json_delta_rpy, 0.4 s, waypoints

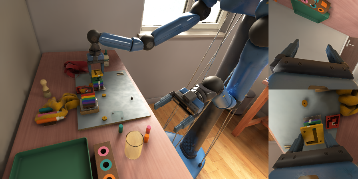R 707 -204 138, 0 0 -100, 98 18 0, 67. L 488 341 266, 91 28 -31, -33 93 -13, 94. Base. Camera 715 651 626, -25 -77 -59, -97 24 9

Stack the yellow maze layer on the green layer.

{"right": {"position": {"x": 0.4, "y": 0.0, "z": -5.5}, "rotation": {"roll": 0.2, "pitch": -0.6, "yaw": -0.5}, "grip": 0.61}, "left": {"position": {"x": 0.0, "y": -0.1, "z": 0.0}}, "base": {"forward": 0.1, "left": -0.1, "turn_left": 0.0}}
